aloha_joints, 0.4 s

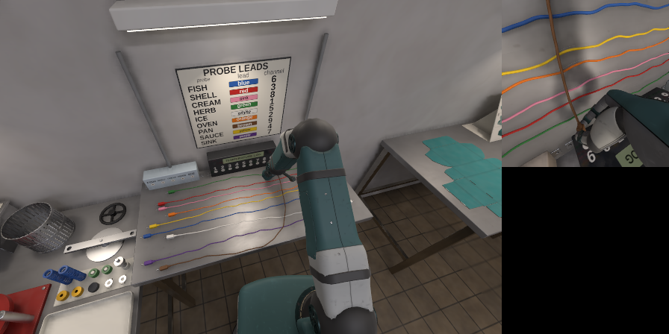R joints -7 50 102 -8 -120, 685 44 898, 78 -42 -47, -6 69 -72, 0, tips 13 36 123, 16 57 125, 7 45 63. Torso joints 710. Base. Head 0 48. Camera 18 172 1661, 67 -1 -74, -1 -100 0
[-0.129, 0.880, 1.773, -0.142, -2.096, 0.00, 0.013, 0.036, 0.123, 0.016, 0.057, 0.125, 0.007, 0.045, 0.063, 0.710, 0.000, 0.000, 0.000, -0.009, 0.839]

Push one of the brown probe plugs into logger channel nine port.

[-0.137, 0.946, 1.651, -0.081, -2.112, 0.00, 0.019, 0.065, 0.110, 0.022, 0.027, 0.109, 0.007, 0.045, 0.063, 0.710, 0.000, 0.000, 0.000, -0.009, 0.837]
